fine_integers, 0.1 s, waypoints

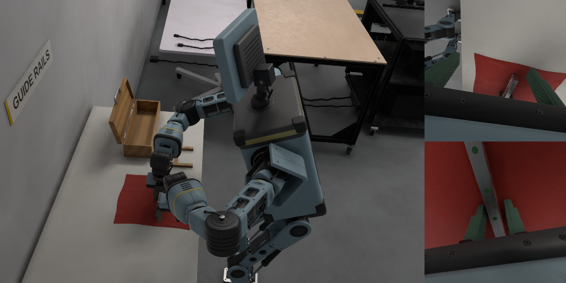R 444 60 15, -1 1 -100, -100 1 1, 30. L 362 262 128, -1 -12 -99, 100 0 -1, 110. Base. Camera 291 1263 1331, -2 -77 -63, -100 -4 8
44397,6031,1454,-22074,22350,170,2987,36220,26224,12828,21673,21631,-1441,11000,0,0,0

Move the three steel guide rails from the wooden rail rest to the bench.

44397,6031,4454,-22110,22392,169,2986,36172,26160,12879,21737,21557,-1380,11000,-11,-27,5
